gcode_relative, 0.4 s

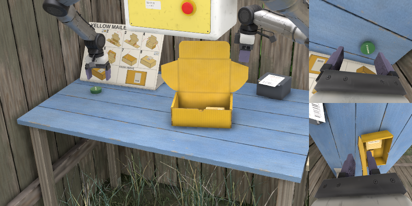R 430 -72 243, -3 10 -99, -95 -31 0, 32. L 349 591 91, 0 -1 -100, -23 97 -1, 82. Base. Camera -1207 -564 871, 79 44 -44, 47 -88 -5

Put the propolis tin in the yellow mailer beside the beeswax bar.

T2 G91 G1 X11.1 Y25.8 Z-3.1 A0.2 B-0.2 C4.1 S82.1
